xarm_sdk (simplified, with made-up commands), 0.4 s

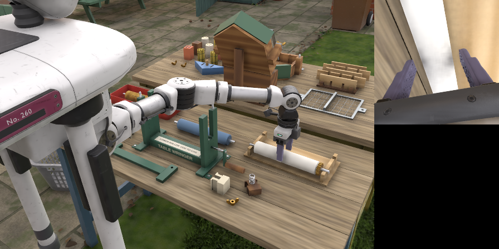R 818 -303 840, 0 -1 -100, 100 -7 0, 66. Base. Camera -217 -623 1636, 69 49 -53, 55 -83 -6
arm.set_servo_cartesian([817.7, -303.4, 840.4, -180.0, 0.3, 86.2])
arm.set_gripper_position(513)
base.move(0.0, 0.0, 0.0)

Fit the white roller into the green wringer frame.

arm.set_servo_cartesian([816.7, -314.8, 818.8, -180.1, 0.4, 86.2])
base.move(0.0, 0.1, 0.0)
